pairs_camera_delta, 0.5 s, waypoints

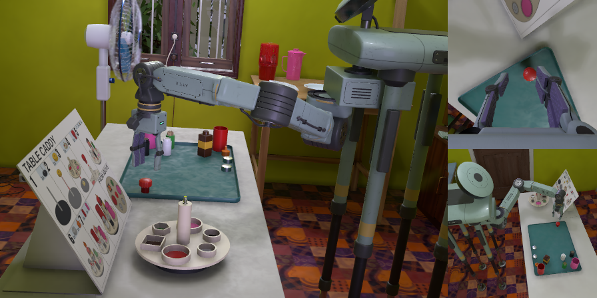R -213 35 1411, -7 95 31, -88 -21 43, 53. Base. Camera 1401, 7 -95 -31

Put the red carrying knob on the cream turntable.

position x=-12 y=+19 z=+34 rotation rx=+0.8 ry=-6.2 rz=-1.9 | base forward=+0 left=+0 turn_left=+0.0
